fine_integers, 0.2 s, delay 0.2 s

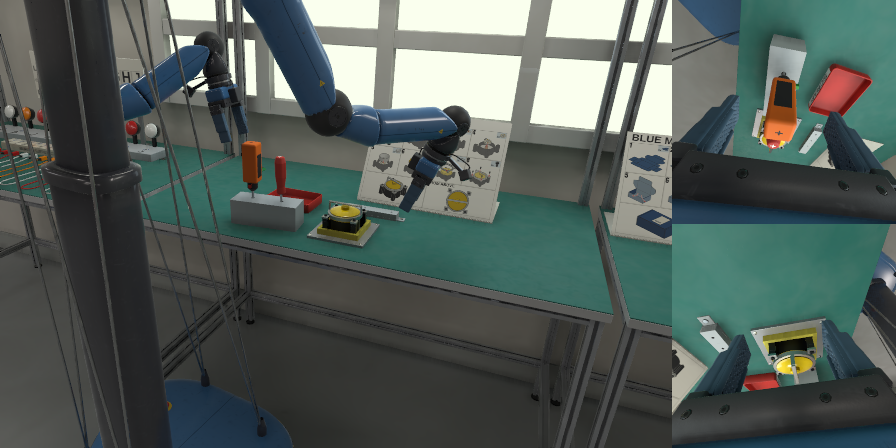R 450 -423 123, -5 38 -93, -99 -14 0, 80. L 349 49 247, 6 -26 -97, 97 23 0, 94. Base. Camera -693 -817 567, 81 43 -40, 48 -88 3
45043,-42262,12274,-21513,18787,4263,8000,34900,4893,24657,18187,22902,-2428,9400,0,0,0

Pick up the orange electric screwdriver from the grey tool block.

45058,-42267,12240,-21491,18815,4257,8000,35307,3531,22411,18231,22978,-2429,6600,0,0,0
